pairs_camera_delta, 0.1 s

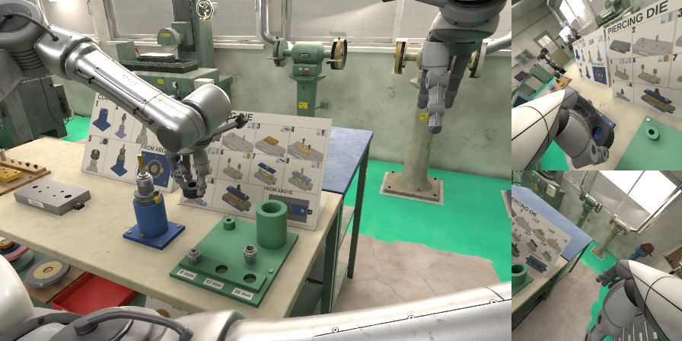R 254 -87 500, 2 90 44, 41 -41 82, 104, tips 9 -10 133, 25 112 135, 7 113 135, -11 113 131. L -145 36 791, 3 90 44, 67 30 -67, 43, tips 14 -20 134, 26 -79 135, 6 -79 135, -11 -47 60. Base. Camera 1400, -3 -90 -44

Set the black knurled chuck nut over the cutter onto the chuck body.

R: position x=+0 y=+0 z=+0 rotation rx=+0.0 ry=+0.0 rz=-0.1 thumb thumb_x=+0 thumb_y=+0 thumb_z=+0 | L: position x=-41 y=-42 z=-2 rotation rx=+0.0 ry=-4.8 rz=-1.6 grip=-15 thumb thumb_x=+2 thumb_y=-28 thumb_z=-7 index index_x=-1 index_y=+14 index_z=-3 middle middle_x=+0 middle_y=+14 middle_z=-4 ring ring_x=+0 ring_y=+0 ring_z=+0 | base forward=+0 left=+0 turn_left=+0.0
